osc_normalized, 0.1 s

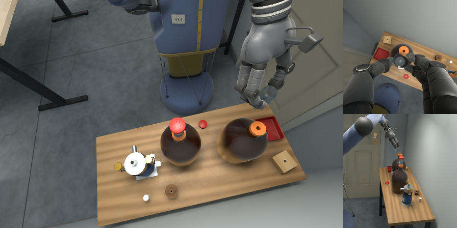R 686 136 388, 42 22 -88, 45 -89 0, 25, tips 0 -24 176, 15 24 178, -15 22 178. Base. Camera 873 -78 753, -39 -6 -92, 5 99 -9

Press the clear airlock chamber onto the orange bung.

[0.007, -0.012, 0.000, 0.000, 0.000, 0.000, 0.86, 0.000, 0.000, 0.000, 0.000, 0.000, 0.000, 0.000, 0.000, 0.000, 0.000, 0.000, 0.000]
